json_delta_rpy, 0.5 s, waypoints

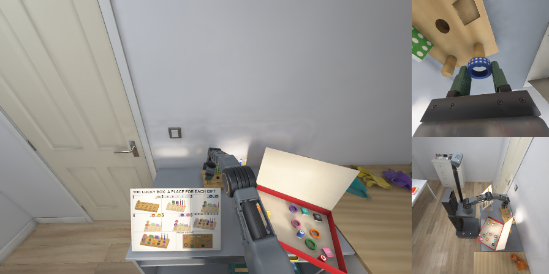R 659 154 114, 2 17 -98, -100 9 0, 43. Base. Camera 30 167 808, 85 1 -53, 1 -100 0

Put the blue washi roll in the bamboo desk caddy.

{"arm": {"position": {"x": 1.5, "y": 1.3, "z": -23.2}, "rotation": {"roll": -0.8, "pitch": 0.0, "yaw": 0.0}, "grip": 0.40}, "base": {"forward": 0.1, "left": 0.0, "turn_left": 0.0}}
